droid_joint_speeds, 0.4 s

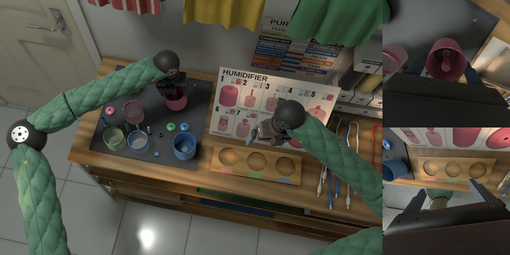R joints 109 77 -81 123 -66 103 -128, 554 -400 210, 0 14 -99, -1 -99 -14, 104. L joints 103 17 -92 85 -77 88 -119, 815 -107 118, 0 -8 -100, -13 -99 8, 84. Torso joints 454. Base. Camera 147 -117 1330, 39 -3 -92, -8 -100 0

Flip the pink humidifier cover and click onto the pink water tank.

[-0.02, -0.06, 0.03, -0.04, 0.39, -0.53, 0.07, 0.05, -0.12, 0.36, 0.32, 0.39, 0.18, -0.37, 0.11, 0.33, -0.002, 0.000, 0.000, 0.000]
